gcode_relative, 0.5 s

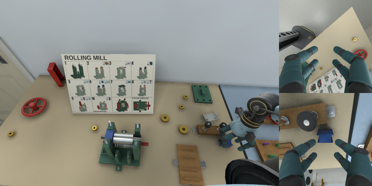R 206 -441 910, -19 10 -98, -46 -89 0, 43, tips 19 -30 131, 19 30 131, -19 30 131, -19 -30 131. L 333 399 1131, 0 0 -100, 87 50 0, 35, tips 18 26 131, 19 -25 131, -19 -26 131, -19 26 131. Base. Camera 124 -21 1485, 60 -17 -78, -28 -96 0

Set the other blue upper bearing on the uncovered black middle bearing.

T1 G91 G1 X-0.6 Y0.3 Z-22.5 A0.0 B0.1 C0.2 S43.9
T2 G91 G1 X0.0 Y0.0 Z0.0 A0.0 B0.0 C0.0 S35.6
